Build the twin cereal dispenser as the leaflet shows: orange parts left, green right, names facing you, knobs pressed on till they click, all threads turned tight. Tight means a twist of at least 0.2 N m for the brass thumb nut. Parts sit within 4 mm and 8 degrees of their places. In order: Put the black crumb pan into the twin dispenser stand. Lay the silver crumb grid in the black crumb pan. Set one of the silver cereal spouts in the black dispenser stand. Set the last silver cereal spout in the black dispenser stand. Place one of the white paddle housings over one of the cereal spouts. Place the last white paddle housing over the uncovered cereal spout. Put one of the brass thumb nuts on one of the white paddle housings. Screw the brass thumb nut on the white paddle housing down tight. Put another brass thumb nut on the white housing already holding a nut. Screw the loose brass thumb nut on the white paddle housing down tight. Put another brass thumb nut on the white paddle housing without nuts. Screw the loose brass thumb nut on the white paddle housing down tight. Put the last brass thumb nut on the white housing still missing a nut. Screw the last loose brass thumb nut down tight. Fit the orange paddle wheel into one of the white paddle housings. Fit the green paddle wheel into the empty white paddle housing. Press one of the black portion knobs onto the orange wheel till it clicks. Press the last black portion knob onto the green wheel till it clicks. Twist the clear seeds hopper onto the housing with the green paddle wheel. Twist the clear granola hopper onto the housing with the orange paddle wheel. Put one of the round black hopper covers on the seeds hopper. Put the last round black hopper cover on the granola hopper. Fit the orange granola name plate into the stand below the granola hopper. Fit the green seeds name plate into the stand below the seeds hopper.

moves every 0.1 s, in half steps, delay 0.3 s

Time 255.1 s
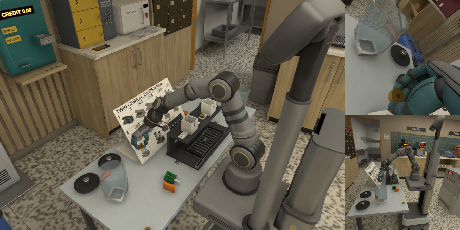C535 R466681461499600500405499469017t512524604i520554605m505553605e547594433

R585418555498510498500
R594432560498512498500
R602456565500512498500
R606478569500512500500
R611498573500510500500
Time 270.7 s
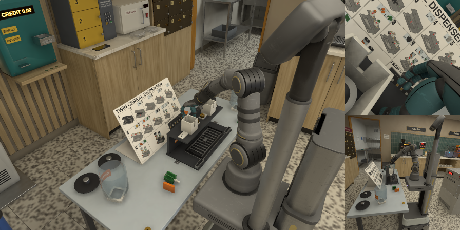C535 R520679510500600500419500559045t515512604i520570605m505569605e560591433

R531500467
R513500459
R498500458
R491500471
hold
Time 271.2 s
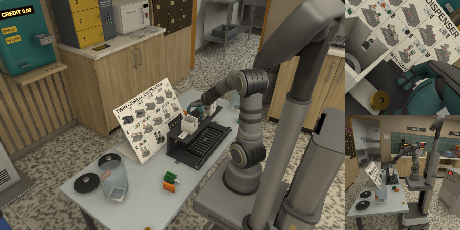C535 R528679506500600500419500559047t512510604i520570605m505569605e564590428

hold
hold
R484500501
R470500501
R462500503
R466498505
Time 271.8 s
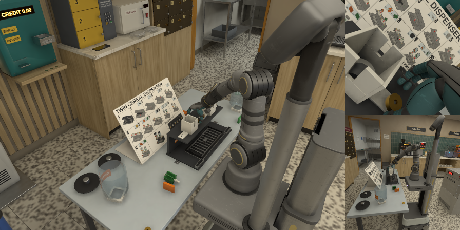C535 R527679502500600500419500559048t512510604i520570605m505569605e565590426

R471498515
R478500522t501507501
R486500529t499508501
R497500534t497508500
R511500539t494507500
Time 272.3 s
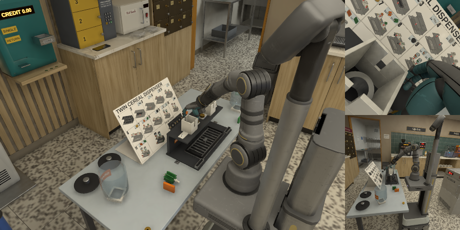C535 R520679503500600499419500559054t515503604i520570605m505569605e562590428

R524500540t493504499
R534500523t496500500
R540498503t500497500
R538498481t501496500
R531500467
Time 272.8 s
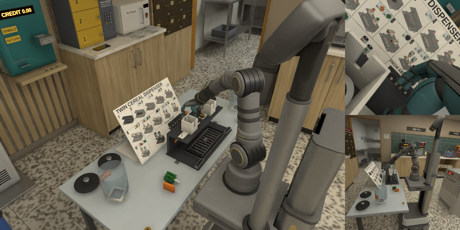C535 R521680510500600499419500559044t512513605i520570605m505569605e561591433

R513500459
R499500460
R491500471
R495500486
hold
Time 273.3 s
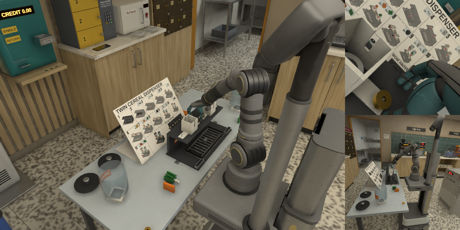C535 R528679505500600500419500559048t512510605i520570605m505569605e564590427

hold
R504500500t500503500i500498500m501498501
R506500497t500504500i500499500m500499500
R508500495t501508500i500496500m500497500
R508502495500494500500t500504500i500496500m500496500
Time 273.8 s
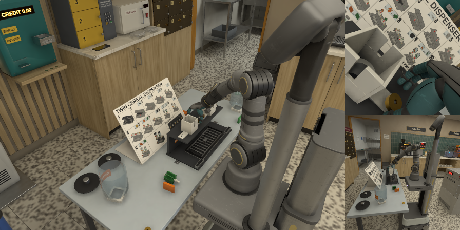C535 R527679502500600500419500559047t513510605i520569605m505569605e565590425

R506502497500462500500t500503500i500498500m500498500
R502500500500424500500t500508498i500495499m500495499
R500500502500398500500t500501500i500499500m500499500
R500500502500396500500t500498500i500499500m500499500
R500500502500428500500
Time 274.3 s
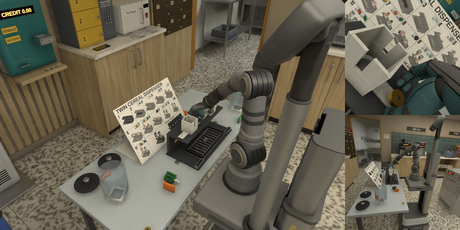C535 R529680501500600500409500541035t513517604i520565605m505565605e564590428

R500500502
R500500500498492500500
hold
hold
hold
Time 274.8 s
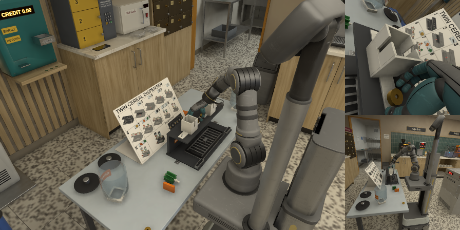C535 R529680501500600500400500493036t513516604i520564605m505564605e561593439

R498500500t500502500i500497500m500498500
Rt500508500i500492500m500492500
Rt500511500i500488500m500489500
Rt500503500i500498500m500499500
Rt501515496i499493498m500494498
Rt503528488i498487495m500489495
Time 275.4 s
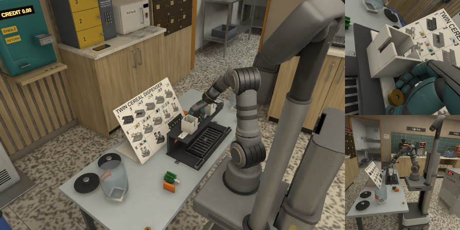C535 R529680501500600500400500493023t513521604i520557605m505557605e560593439

R498500502500508500500t505537481i498482493m499483492
R498500500500546500500i498482493
R496498500500588500500t505535481i497480492m499484493
R496498498500620500500
R496500500500626500500t507535481
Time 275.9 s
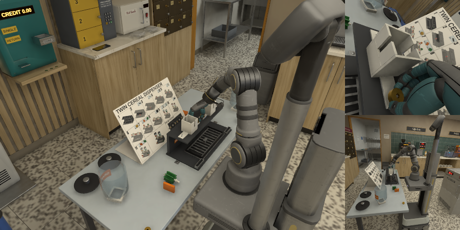C535 R529680501500600500400500502015t512526603i521554605m504553603e561593437

R498500500500606500500t508535482i496483493m500486494
R498500500502582500500t509532484i496484494m501488494
R498500502502564500500t510530486i497486495m501488495
R498500502500558500500t509526489i497487496m501490496
R498500502500550500500t510526489
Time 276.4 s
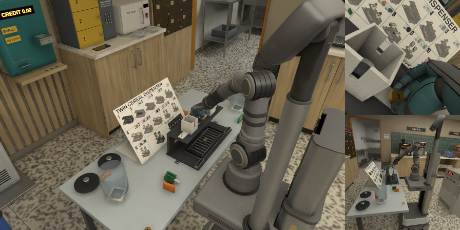C535 R529680501500600499434501575014t509526603i520553605m504553604e567589421

Rt510525490i497488496m499490496
R498500502502514500500t510523491m499491496
hold
Rt511522491i498490496
Ri498489496
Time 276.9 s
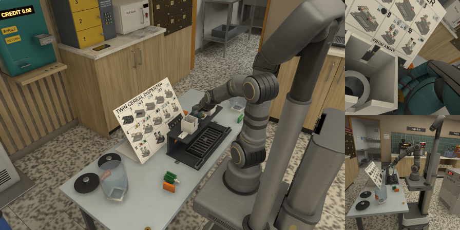C535 R529680501500600500461500592015t509525604i520553605m505553604e566589418

Rt507514496i499494498m500495498
Rt501503500i500499500m500499500
Rt499500500i500501500m500501500
Rt500499500i500502500m500502500
R500500502t501499500i500502500m500502500
Rt501498500i500503500m500503500
